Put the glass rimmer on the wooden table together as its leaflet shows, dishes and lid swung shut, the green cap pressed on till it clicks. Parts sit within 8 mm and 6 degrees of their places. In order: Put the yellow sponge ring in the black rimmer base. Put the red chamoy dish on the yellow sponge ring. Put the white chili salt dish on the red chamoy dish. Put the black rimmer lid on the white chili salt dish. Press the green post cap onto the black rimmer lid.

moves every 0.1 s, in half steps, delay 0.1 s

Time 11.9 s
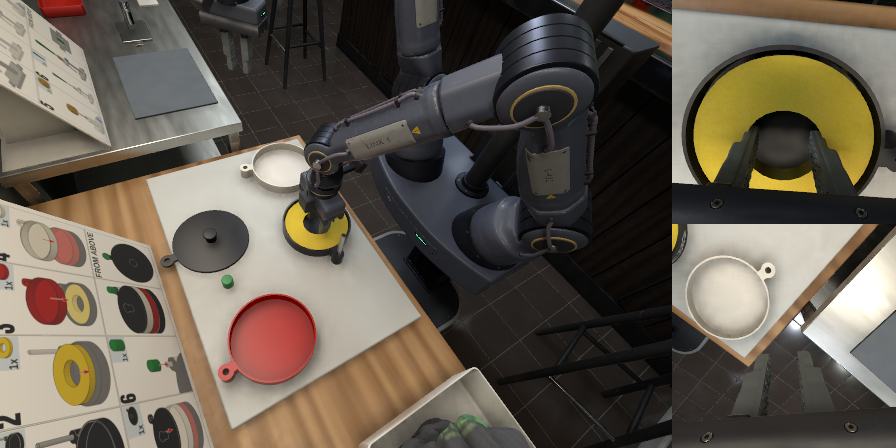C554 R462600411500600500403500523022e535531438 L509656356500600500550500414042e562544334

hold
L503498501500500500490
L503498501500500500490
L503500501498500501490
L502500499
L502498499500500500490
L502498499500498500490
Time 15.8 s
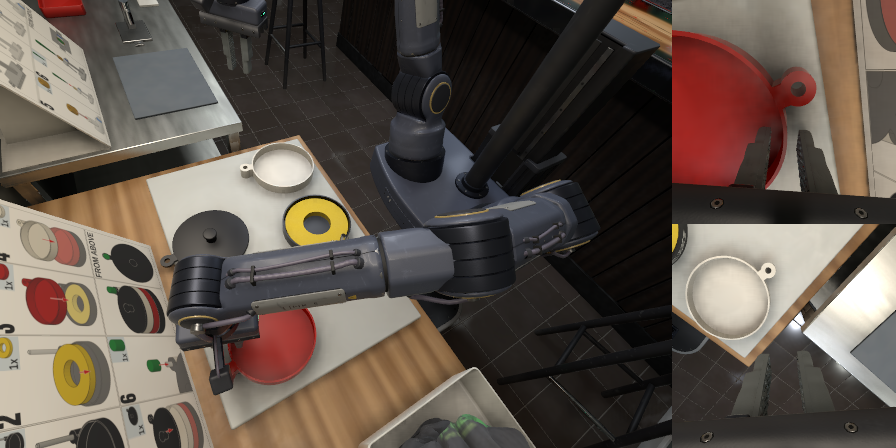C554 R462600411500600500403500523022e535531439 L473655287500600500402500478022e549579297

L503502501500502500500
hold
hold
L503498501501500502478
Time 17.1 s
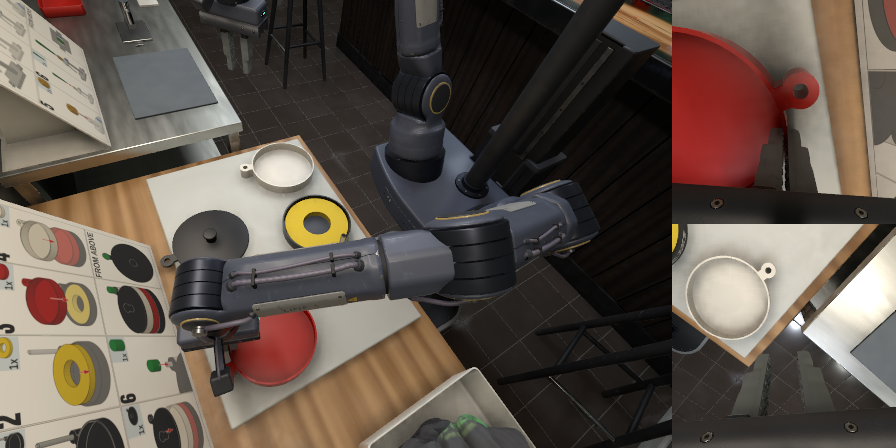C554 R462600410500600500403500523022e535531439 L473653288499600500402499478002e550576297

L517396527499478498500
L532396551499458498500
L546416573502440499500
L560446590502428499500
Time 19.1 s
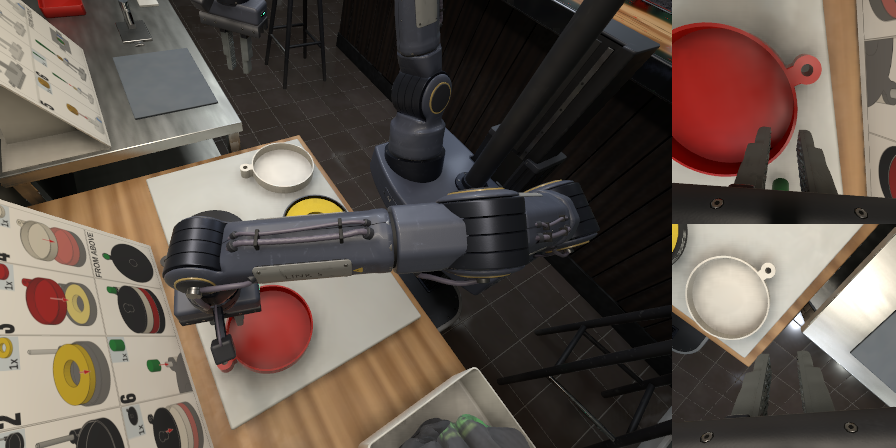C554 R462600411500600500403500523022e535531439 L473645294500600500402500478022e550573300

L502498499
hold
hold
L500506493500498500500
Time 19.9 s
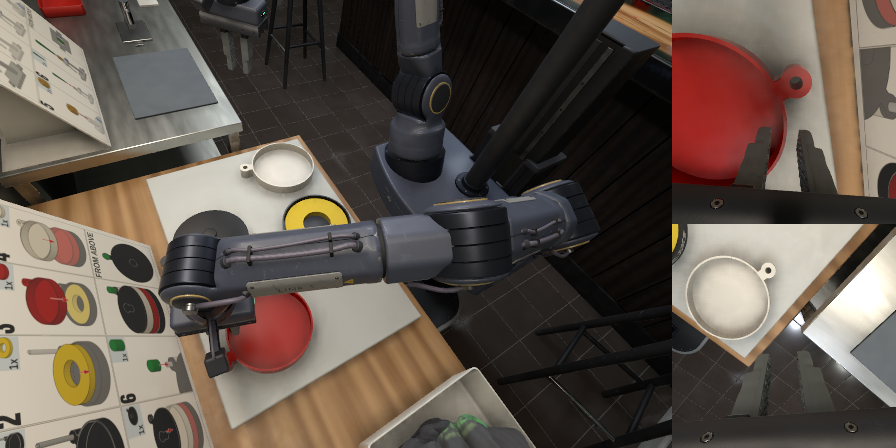C554 R462600411500600500403500523022e535531439 L471652291500600500403500476022e548578300

L503526501
L503514501
hold
hold
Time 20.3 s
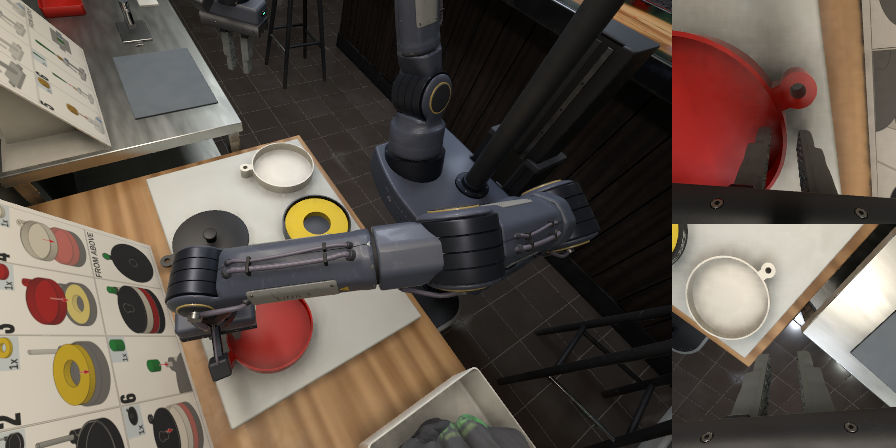C554 R462600411500600500403500523022e535531439 L472656291500600500403500476022e548579300

hold
hold
L503498501500500500478
hold
hold
L502498499
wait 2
L503496501
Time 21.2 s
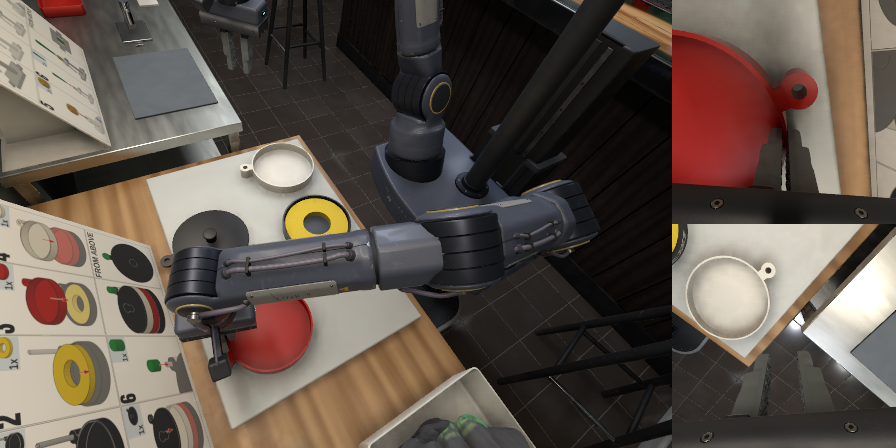C554 R462600411500600500403500523022e535531439 L471656291500600500403500476002e547579300

L504478502
L505454504500498500500
L510422512500488500500
L518398524500478500500
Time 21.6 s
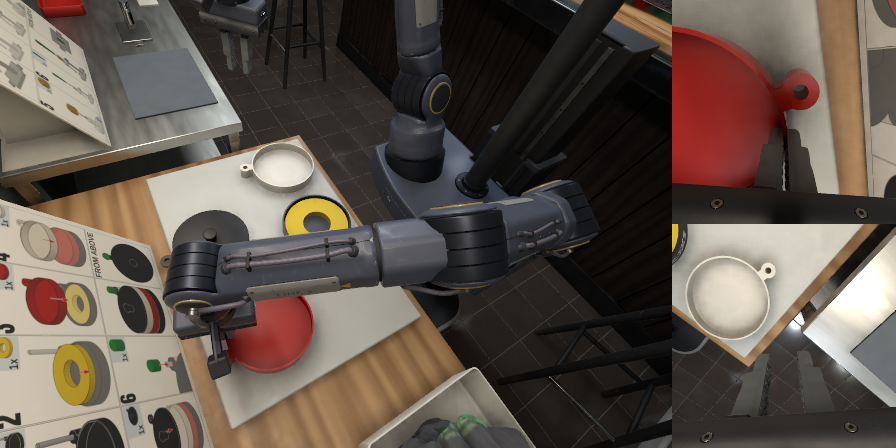C554 R462600411500600500403500523022e535531439 L472650292500600500403500474002e549574301

L533398545500460500500
L548412564500442500500
L561442582500430500500
L572468592502424499500
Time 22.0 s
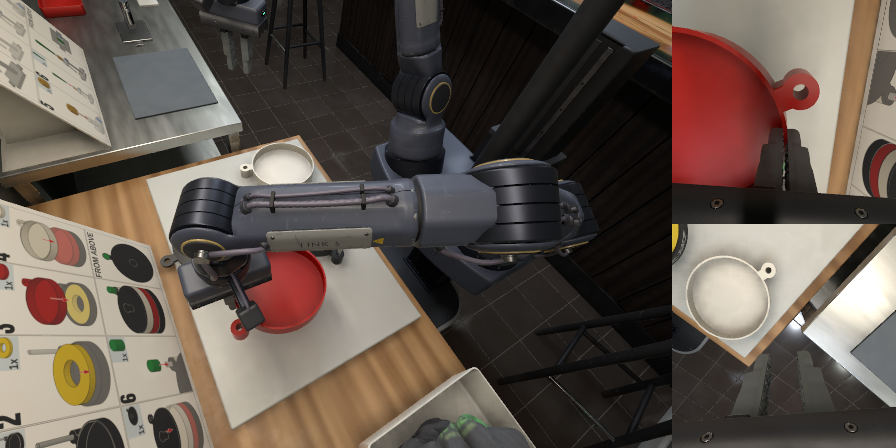C554 R462600411500600500403500523022e535531439 L479630303499600500418499443002e559556305

L578486597502426499500
L578496597501428497500
L577500598501430497500
L573500596502436499500
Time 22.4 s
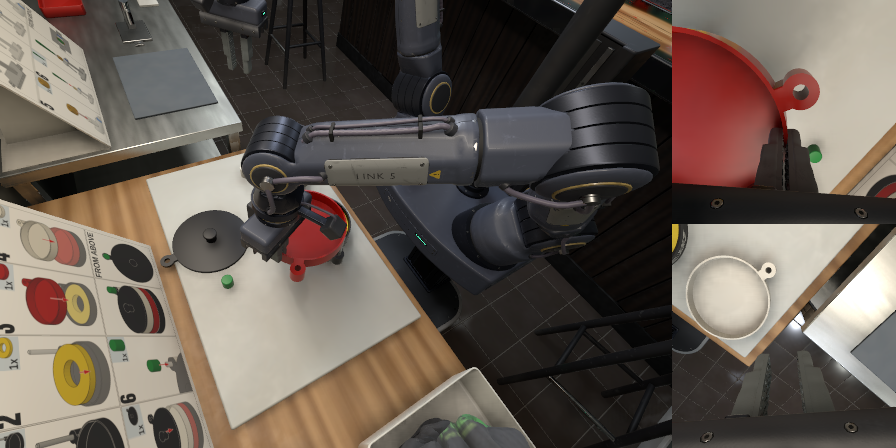C554 R462600411500600500403500523022e535531438 L495628324500600499460499408002e570542313

L564498582502446499500
L553498568502456499500
L537498550502468499500
L523498533502480499500
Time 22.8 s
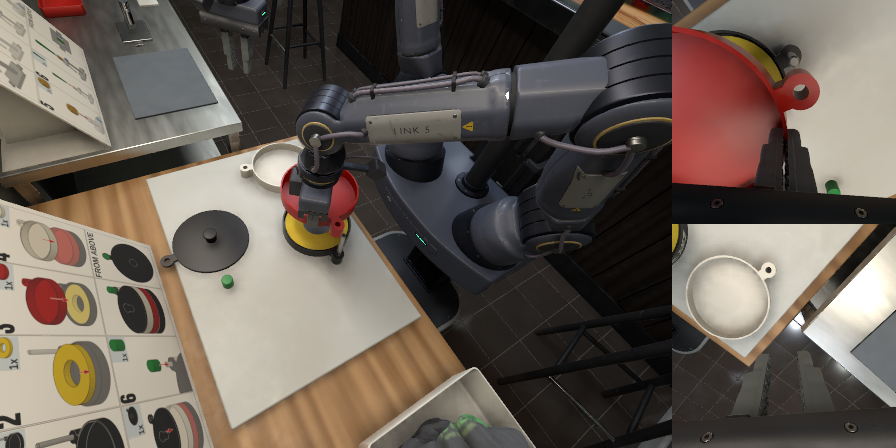C554 R462600411500600500403500523022e535531438 L508628341500600500497500400002e576536320

L512498516502492499500
hold
hold
hold
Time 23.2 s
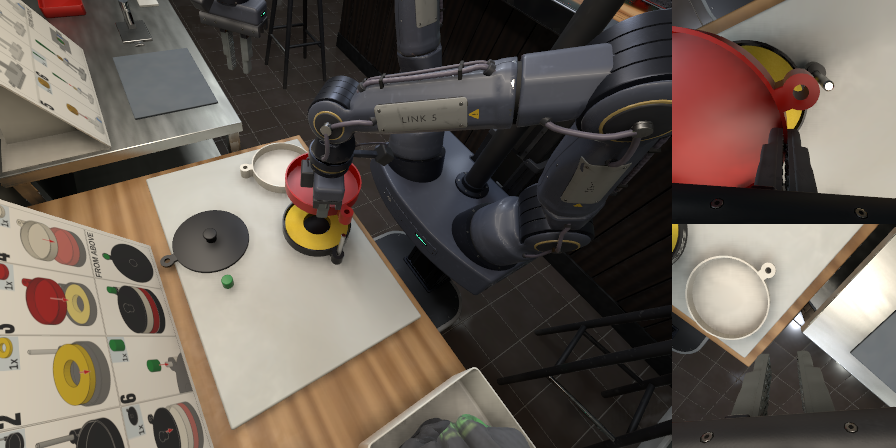C554 R462600411500600500403500523022e535531438 L510628344500600500503500400002e577536321

L502500480500498500500
L501502464
L503504463501498502500
L503506472501496502500
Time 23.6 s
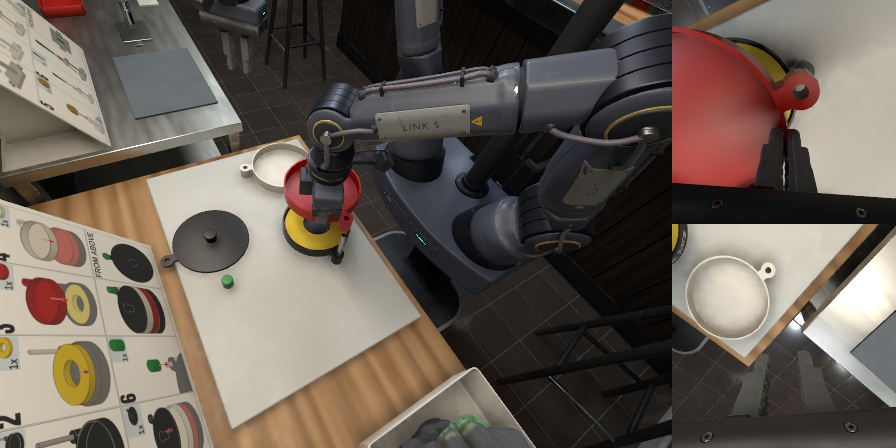C554 R462600411500600500403500523022e535531438 L509629339500600500504500400002e578536319

L504508483500498500500
L501510494
L502512499
L502516499
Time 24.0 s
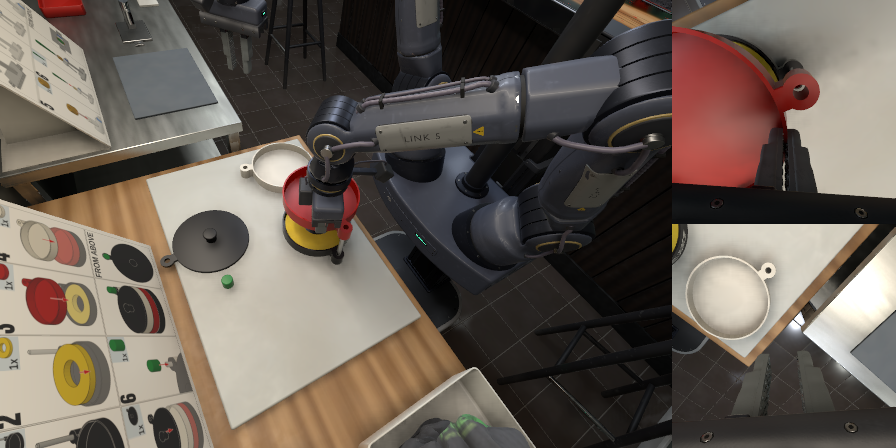C554 R462600411500600500403500523022e535531438 L509631337500600500505500400002e577537318

L503528501
L503542501
L502544499e479516492
L502542499
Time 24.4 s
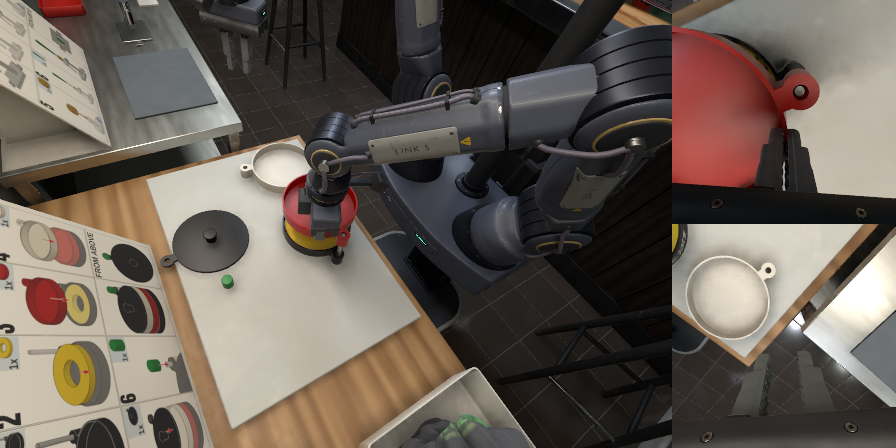C554 R462600411500600500403500523022e535531438 L509639337500600500505500400002e573539318

L502544499
L502542499
L503534498
L503520501
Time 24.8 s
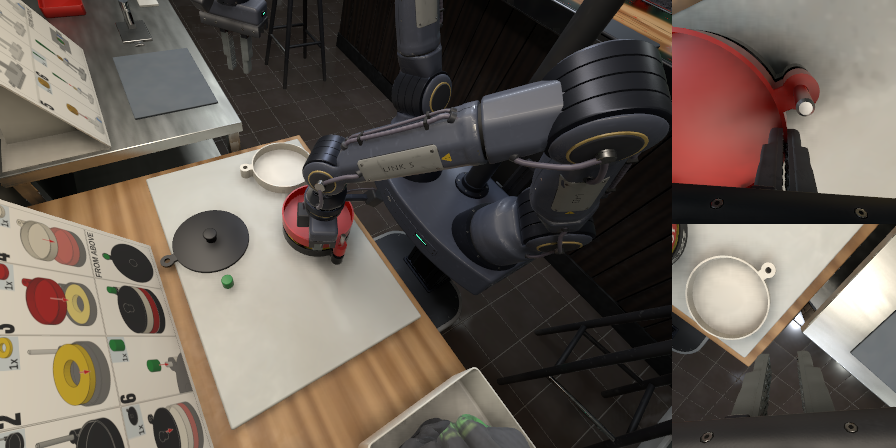C554 R462600411500600500403500523022e535531438 L509648337500600500505500400002e569542318

L503510501
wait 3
L502498499500500500520
hold
hold
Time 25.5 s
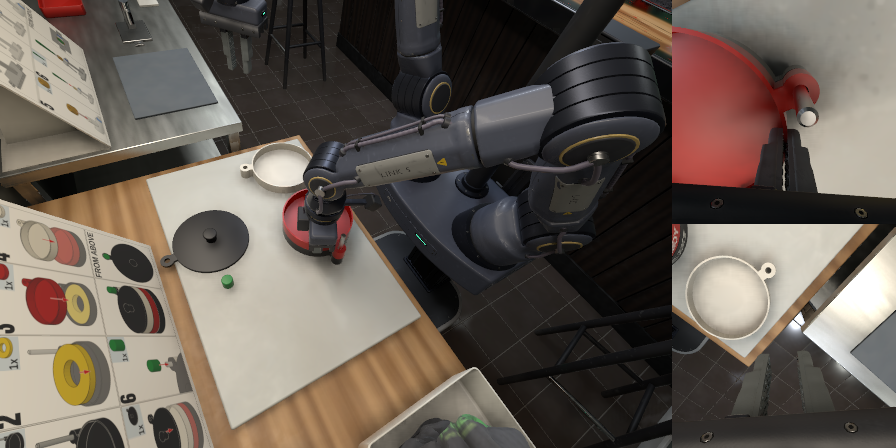C554 R462600411500600500403500523022e535531438 L509650337500600500505500400002e568542318

hold
hold
L503500501
R503510498 L503488501
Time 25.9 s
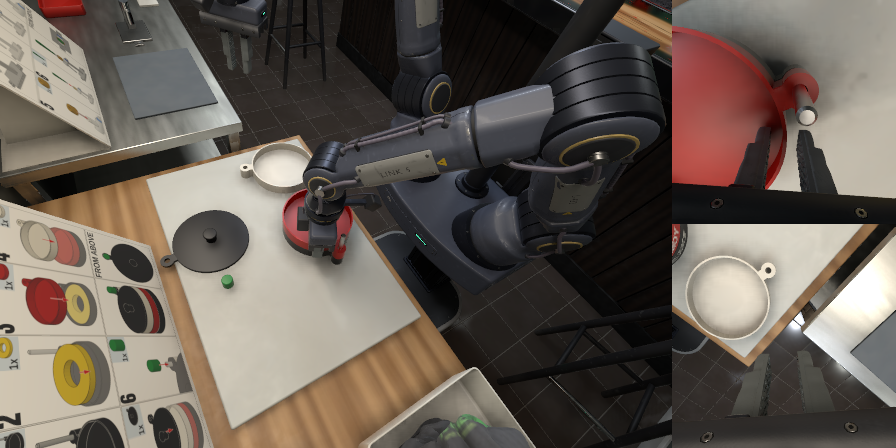C554 R462600411500600500403500523022e535531438 L509650336500600500505500400022e568542318

R506532494 L503468498
R510562489 L505440492
R515594483 L507410481
R518616479 L514400458
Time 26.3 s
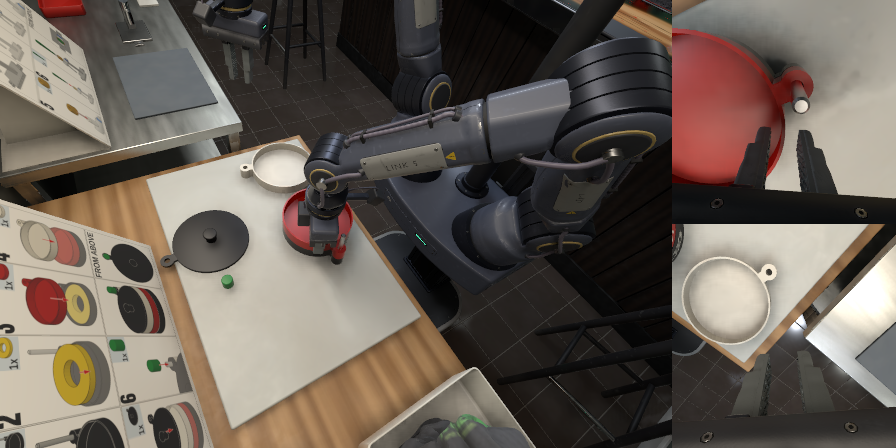C554 R463610409500600500403500523022e533531437 L510641335500600500505500400022e575538317

R517622478 L519410429
R515614479 L525432406
R515598483 L527456390
R513576487 L530470384
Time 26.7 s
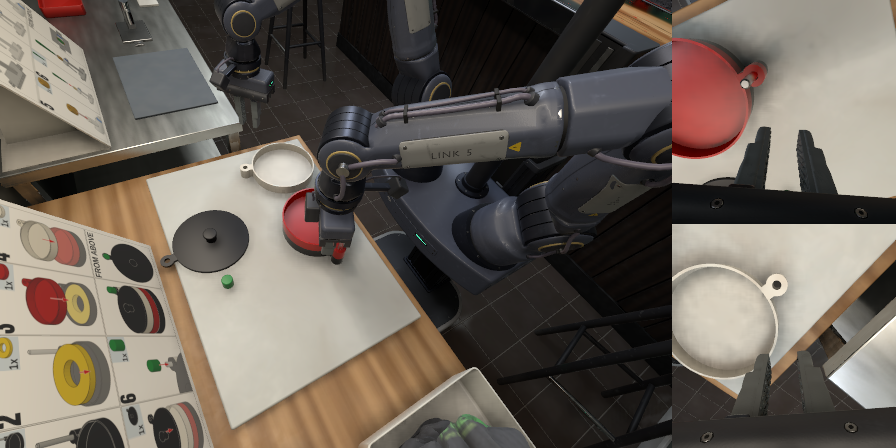C554 R466635405500600500403500523022e525535431 L514623319500600500505500400022e587535310

R509552492 L531472381
R504528495 L532472383
R503510498 L531474385
L527476393
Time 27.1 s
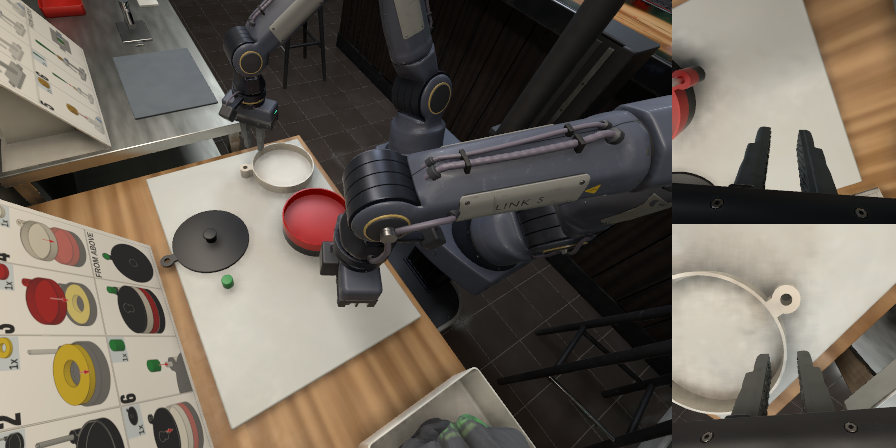C554 R467645403500600500403500523022e522536429 L520617294500600500505501400022e595535304

L525478408
R501498502 L519484429
L513488454
L507494474
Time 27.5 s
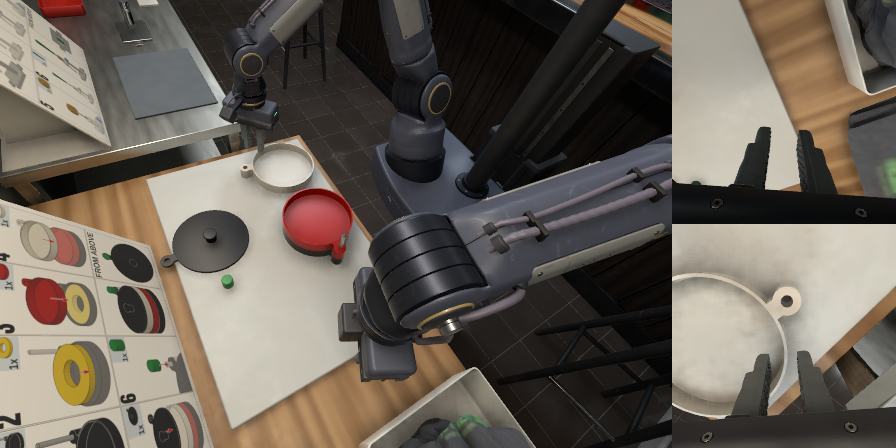C554 R468646403500600500403500523022e522536429 L524614276500600500505500400022e596536301

L505496490
hold
hold
hold
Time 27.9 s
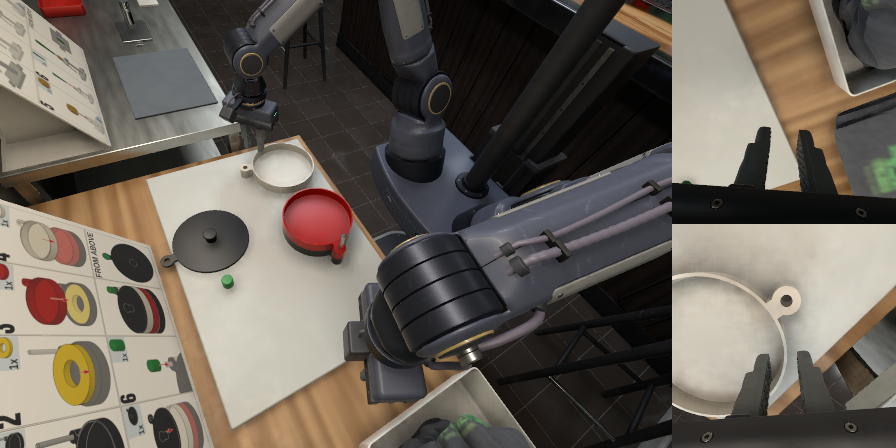C554 R468645403500600500403500523022e522536429 L525613273500600500505500400022e597536300

hold
R502512499
R502526499
R500538500
R500540500
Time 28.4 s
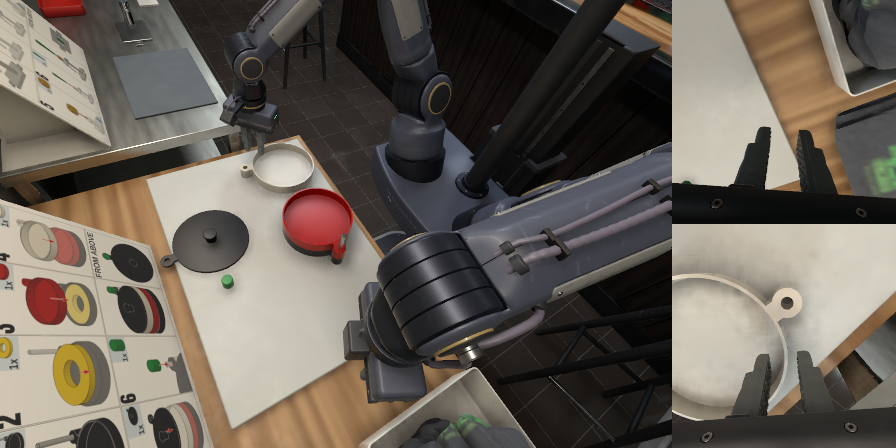C554 R468649403500600500403500523022e519538427 L525613273500600500505500400022e596536300

R502534499
R502522499
R503510501
hold
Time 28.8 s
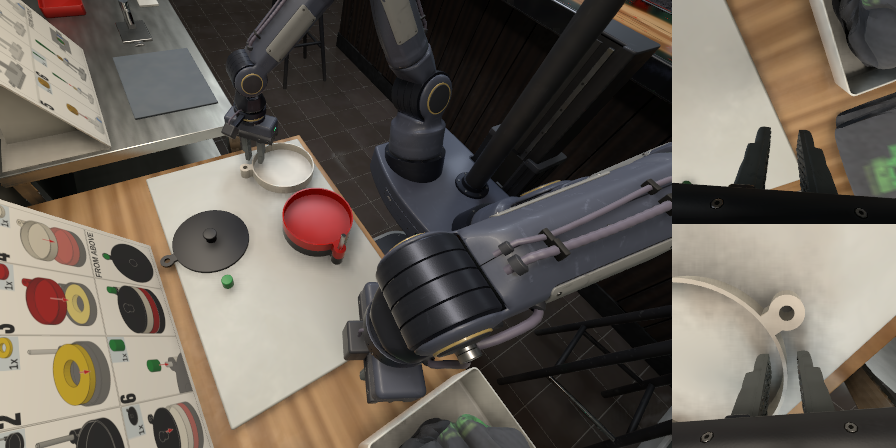C554 R467656402500600500403500523022e516540425 L525613273500600500505500400022e597536300

hold
hold
R503500501500500500478
hold
hold
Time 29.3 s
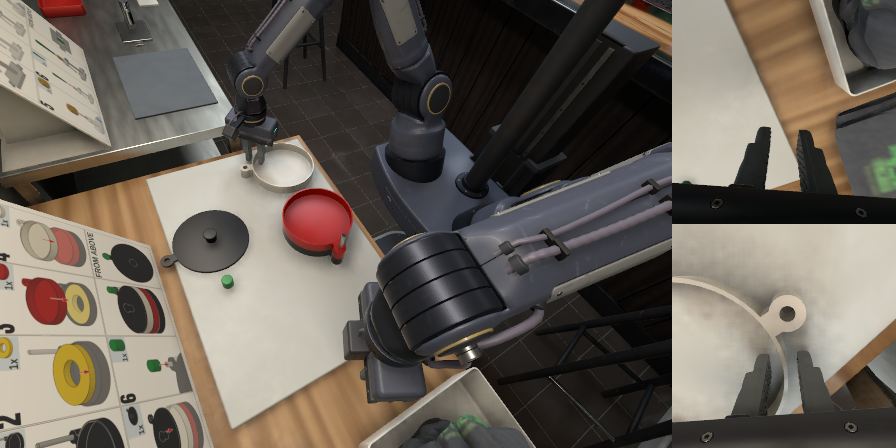C554 R468656402500600500403500523022e516540425 L525613273500600500505500400022e597536300

R500498500
hold
hold
R502486499
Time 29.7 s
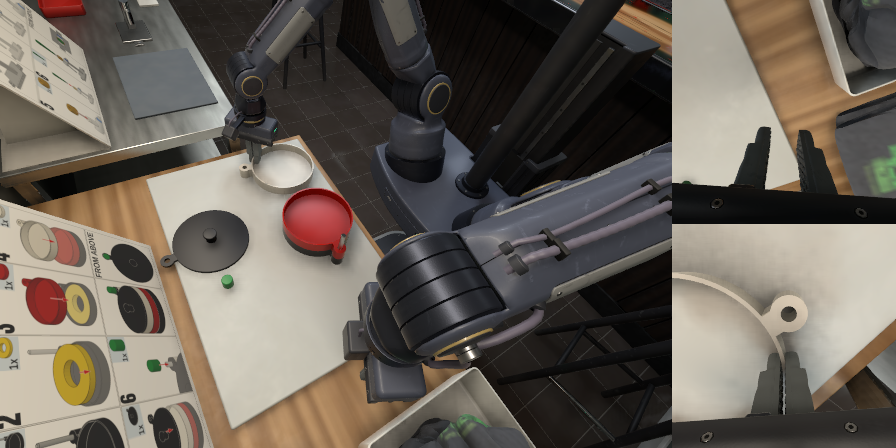C554 R467656402500600500403500523002e516540425 L525613273500600500505500400022e597536300

R503464498500498500500
R506436484500486500500
R513414461500470500500
R523410431500450500500
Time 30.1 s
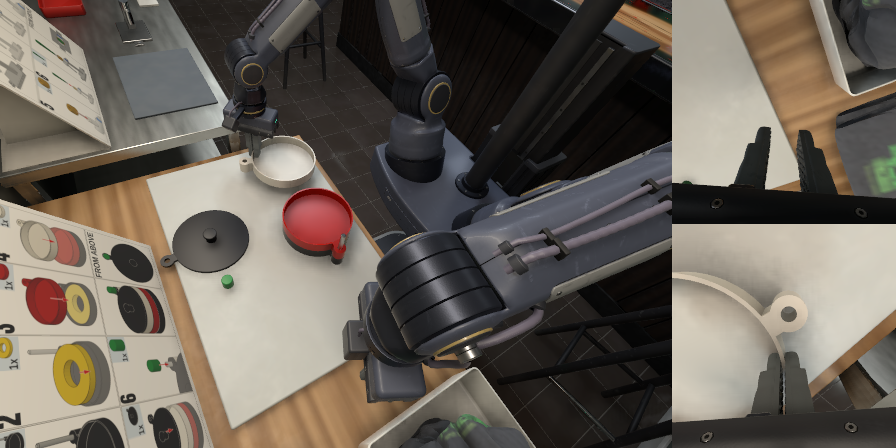C554 R468644398500600500401500512002e522536428 L525613273500600500505500400022e597536300

R533424410500434500500
R545440396500422500500
R555458392500416500500
R566470392499412498500e495502477
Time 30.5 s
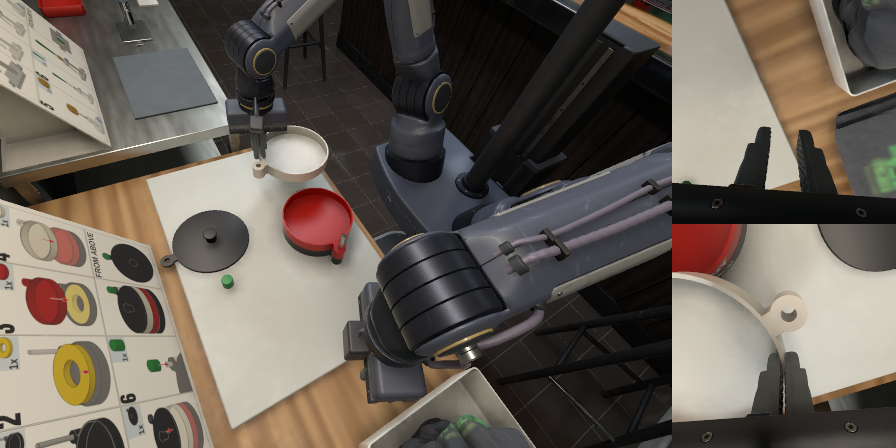C554 R477631377499600500409499458002e527534425 L525613273500600500505500400022e596536300

R574480396499414498500
R580488402500414500500
R589492406500412500500
R589496420499416498500
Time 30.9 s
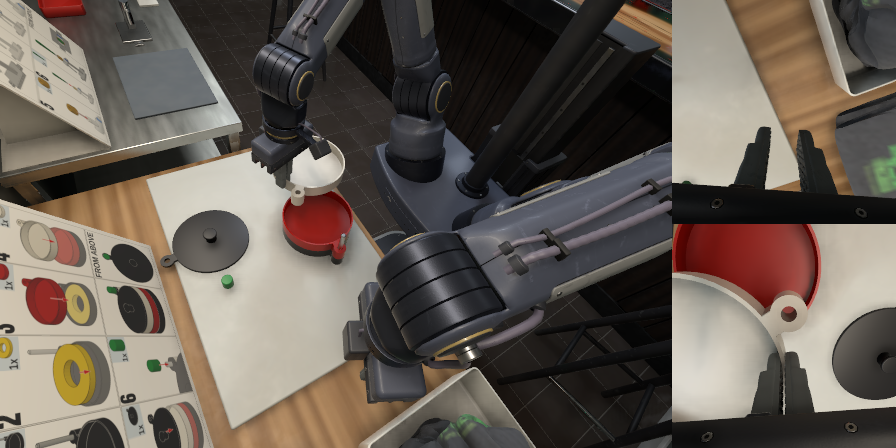C554 R494628356499600500453500412002e526534419 L525613273500600500505500400022e596536300

R583498433499424498500
R565498454500442500500
R547500470500458500500
R526498486500476500500
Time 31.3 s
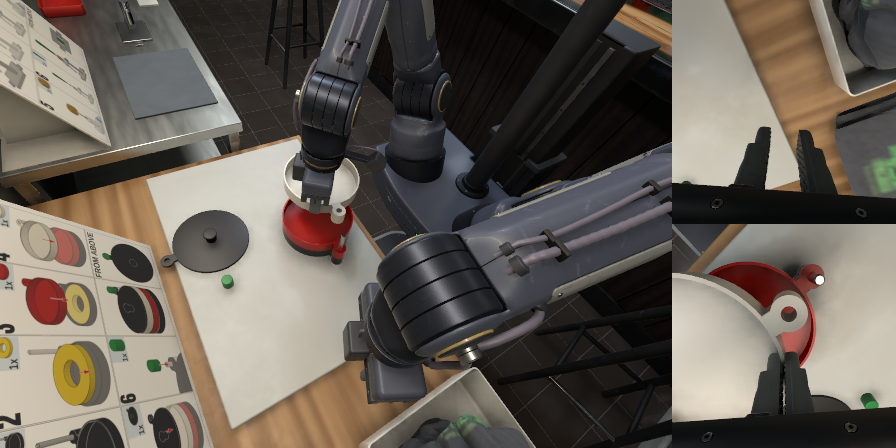C554 R508628344499600500497500400002e526535413 L525613273500600500505500400022e596536300

R511498495
hold
hold
R499498503502500499500
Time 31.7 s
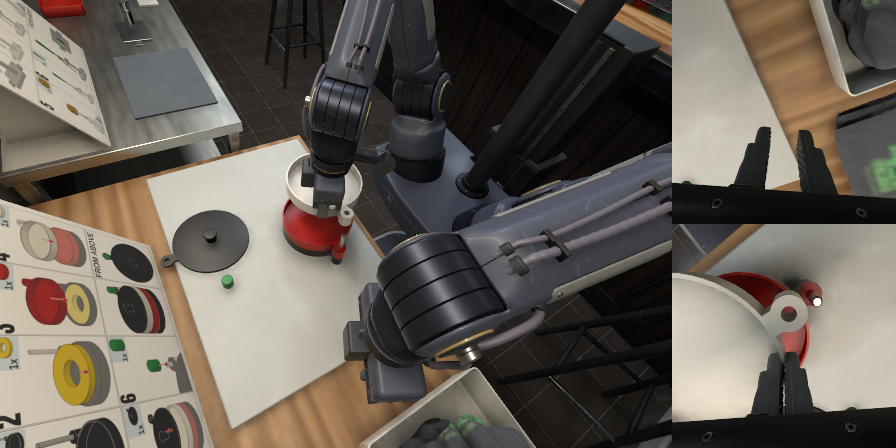C554 R510628344499600500501500400002e526535413 L525613273500600500505500400022e596536300

hold
hold
R502500485500498500500
R501502468500494500500
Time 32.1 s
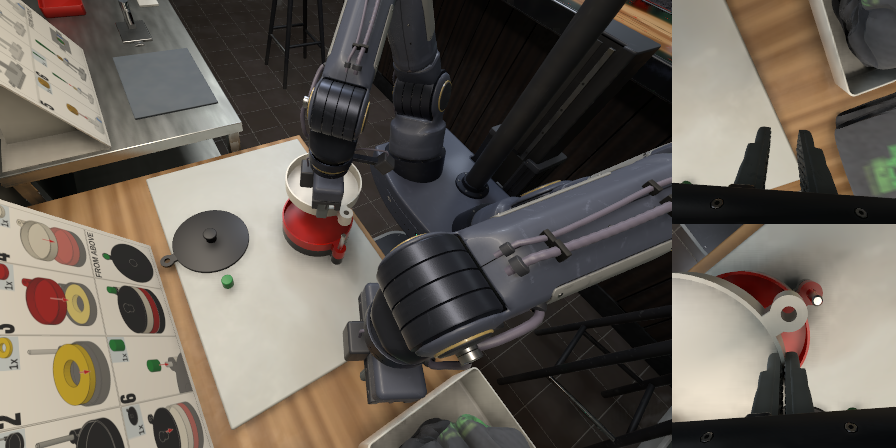C554 R509628342500600500502500400002e526535411 L525613273500600500505500400022e596536300

R501504468500494500500
R501506476500496500500
R501508487
R501510497498498501500
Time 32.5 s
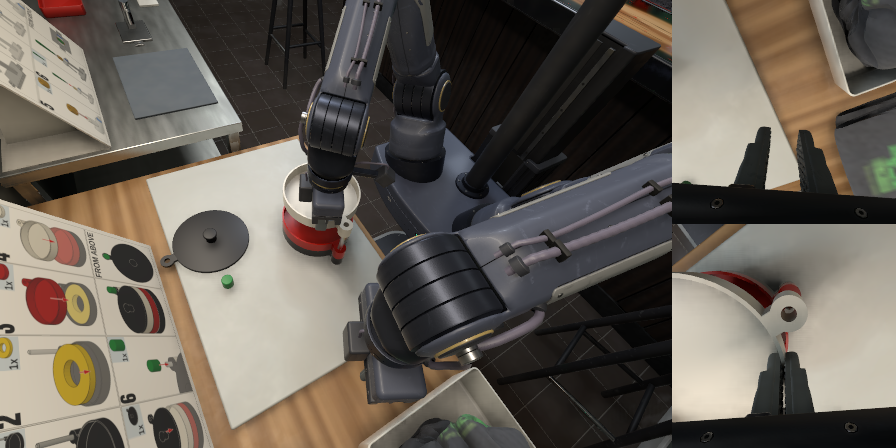C554 R510630336500600500505500400002e524538406 L525613273500600500505500400022e596536300

R501512502
R500516504
R501526502
R501534502
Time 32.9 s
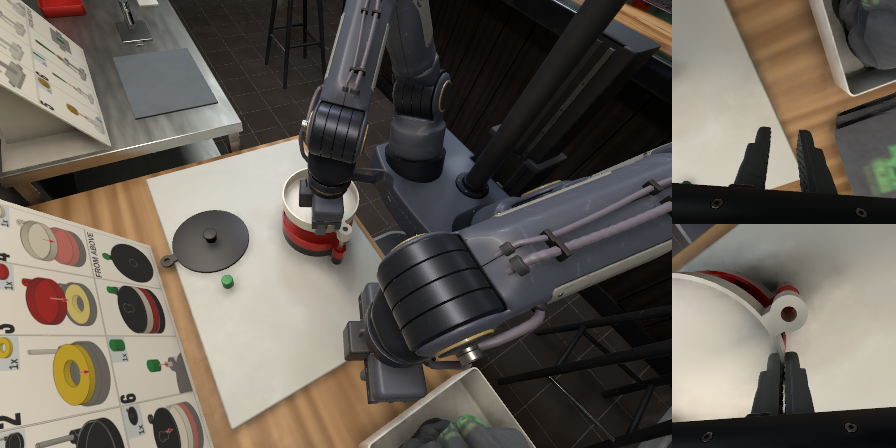C554 R509634336500600500506500400002e523538405 L525613273500600500505500400022e597536300

R501538502
R502536503e484514486
R502528503
R501518502
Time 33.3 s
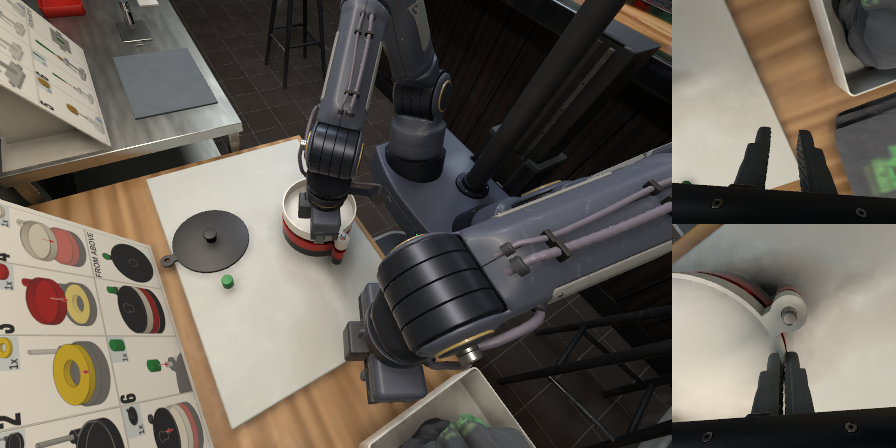C554 R510642337500600500505500400002e521541402 L525613273500600500505500400022e596536300

R501508502
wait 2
R501498502500500500500
hold
R501500502500500500540
R501498502500500500540
R501498502500500500540
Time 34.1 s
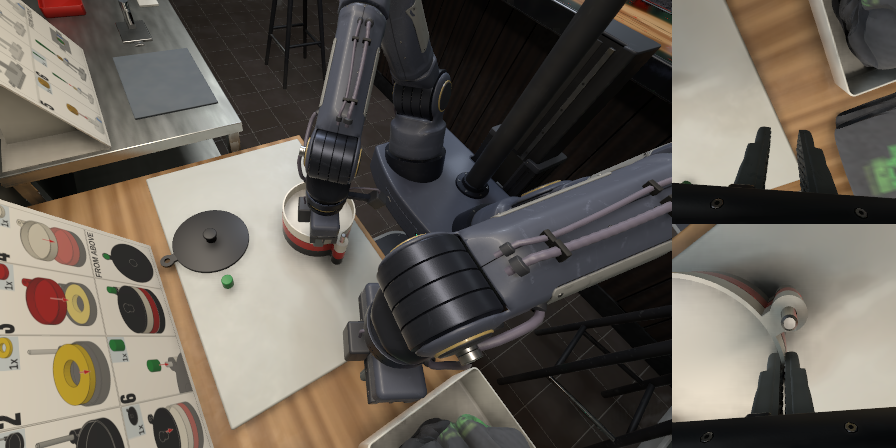C554 R510643336500600500505500400002e520541401 L525613273500600500505500400022e596536300

R499498503500500500540
R501498502500500500530
hold
R501500502
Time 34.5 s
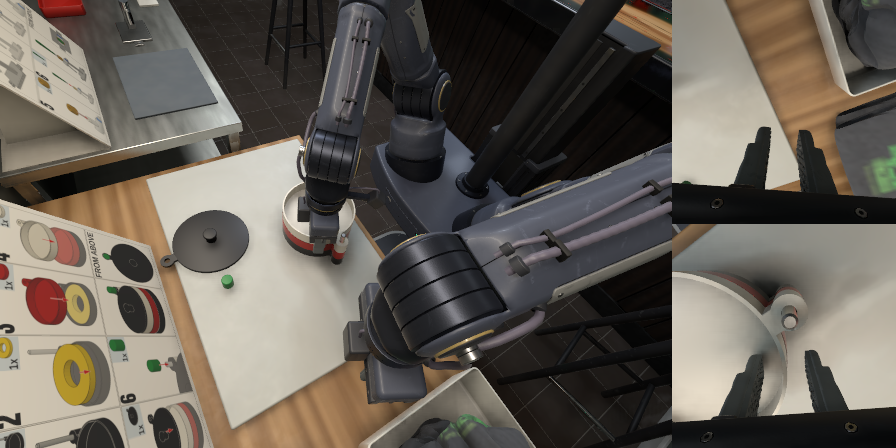C554 R509643337500600500505500400043e520541401 L525613273500600500505500400022e596536300

hold
R501486502
R501464502
R495440503500504500500
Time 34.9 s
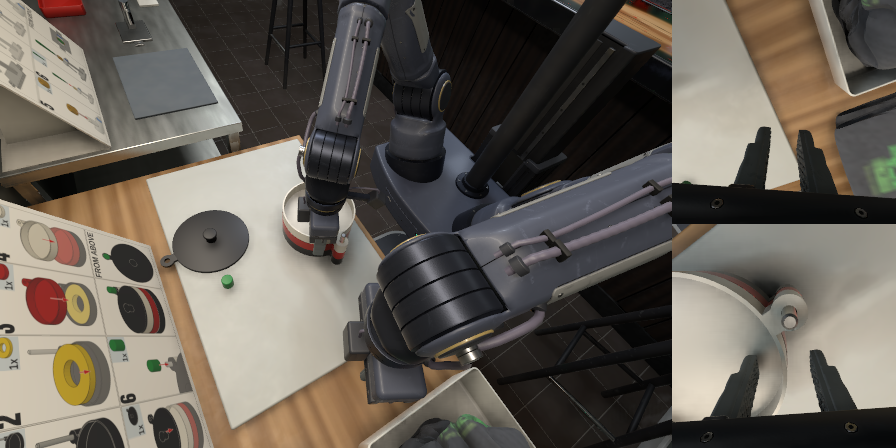C554 R509641336500600500505500400043e521540403 L525613273500600500505500400022e596536300

R481420503500510500500
R451426505500524500500
R414450510500544500500
R386478515500556500500
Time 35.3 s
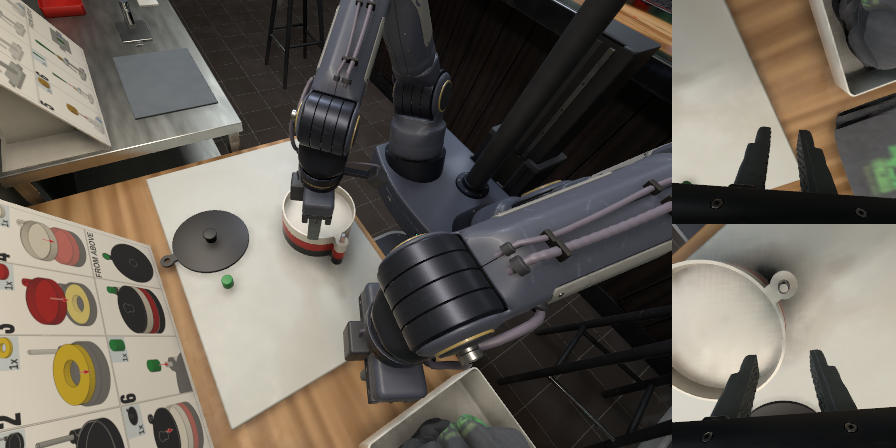C554 R502626337500600500492500400043e522538407 L525613273500600500505500400022e596536300

R372494515500562500500
R372502515500564500500
R372504515500564500500
R379516515499560503500
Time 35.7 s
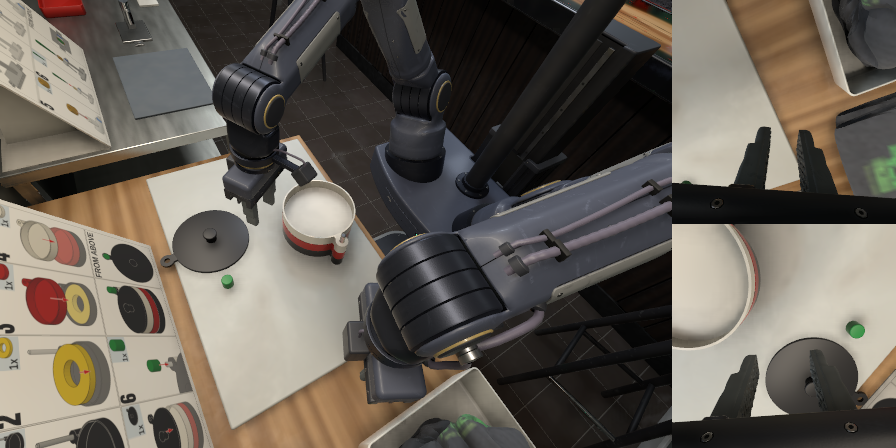C554 R474625340501600500448500415043e514546402 L525613273500600500505500400022e597536300

R396538511499552503500e451558472
R425560509501538502500
R461578506500518500500
R487574501498506501500
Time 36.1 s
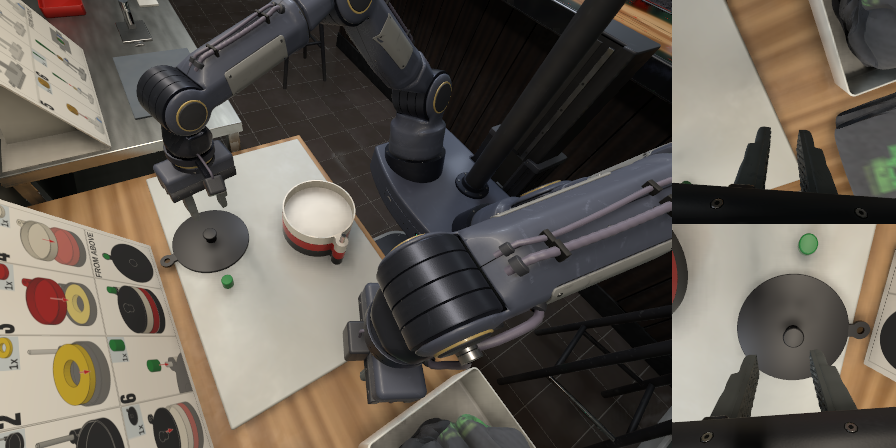C554 R454635342500600501422501437043e506557397 L525613273500600500505500400022e597536300

R498554501
R503530501499500503500
R503512501
hold
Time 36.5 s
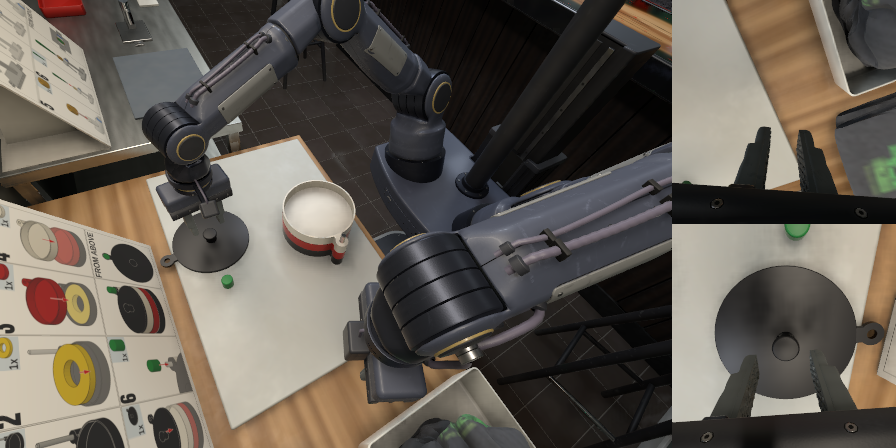C554 R454645342500600500422500438043e504559396 L525613273500600500505500400022e597536300

hold
hold
R502522499
R502544499
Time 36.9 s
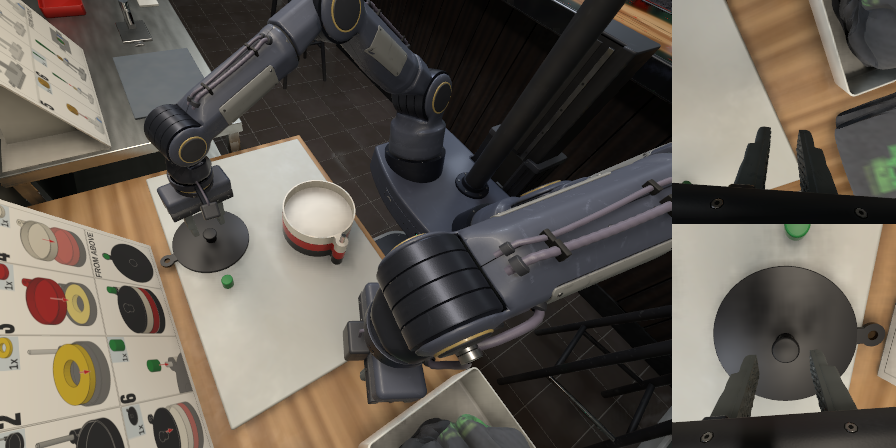C554 R454647342500600500422500438043e504560395 L525613273500600500505500400022e597536300

R500548500
R500538500
R503520501
R503506501
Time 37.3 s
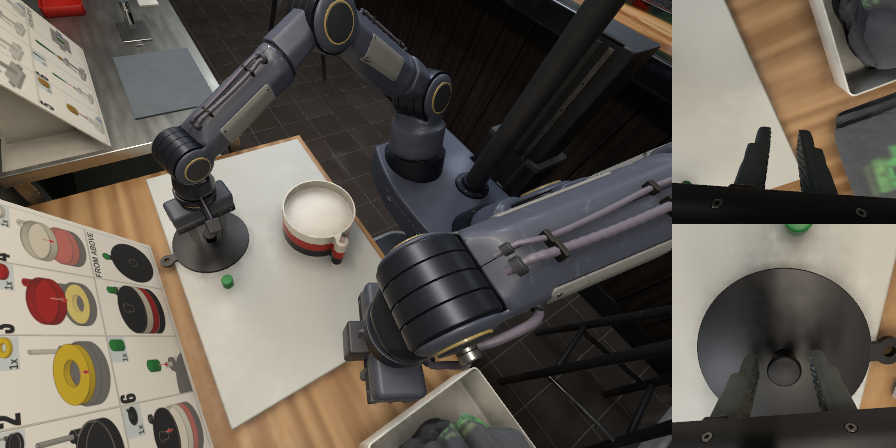C554 R454656341500600500422500438043e502563393 L525613273500600500505500400022e597536300

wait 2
R501498502500500500460
R501498502500500500460
R501498502500500500460
hold
R501498502500500500460
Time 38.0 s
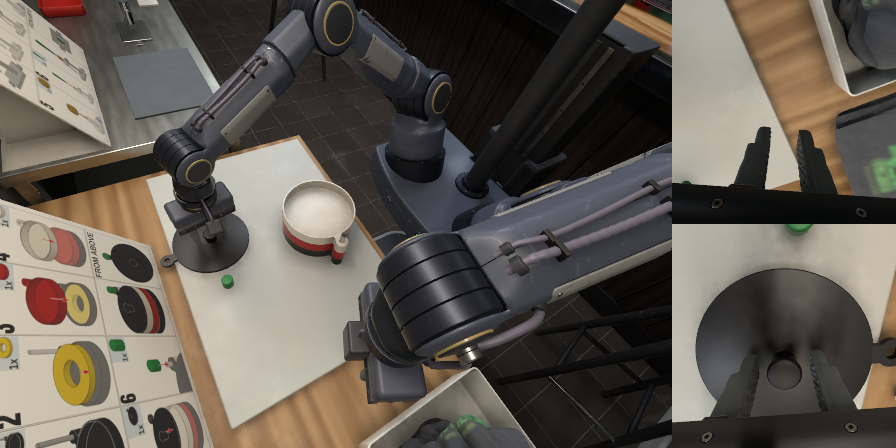C554 R453656341500600500422500438033e502563393 L525613273500600500505500400022e597536300

hold
hold
hold
R503488501
R504468502
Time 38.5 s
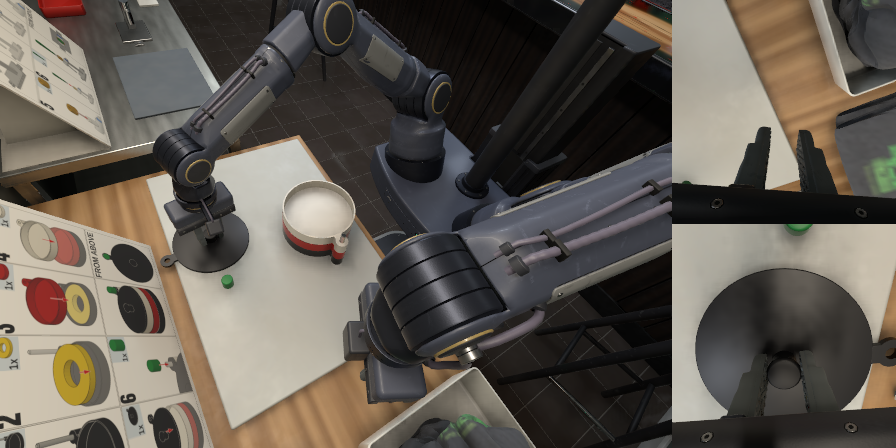C554 R454655341500600500422500438026e502563393 L525613273500600500505500400022e597536300

R512438504500492500500
R524408508500482500500
R549402514500462500500
R577422520500438500500
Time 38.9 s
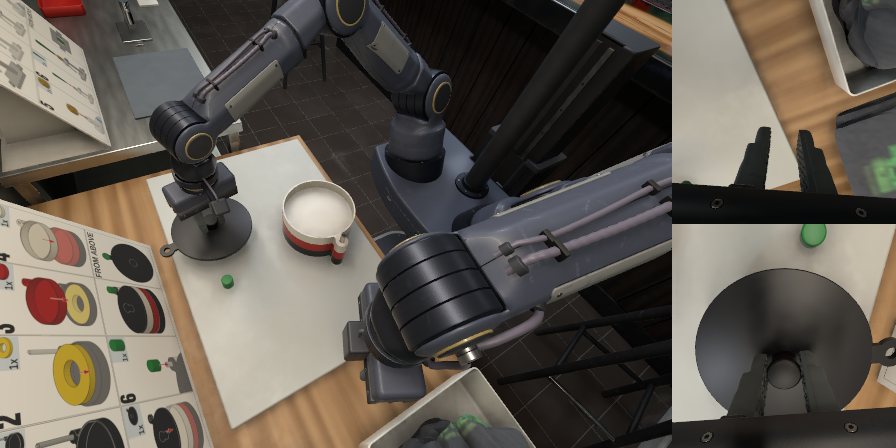C554 R459638343499600500432500427026e508553399 L525613273500600500505500400022e597536300

R600448527500422500500e536442560
R614468530502412499500
R615480531502408499500
R616484530502406499500
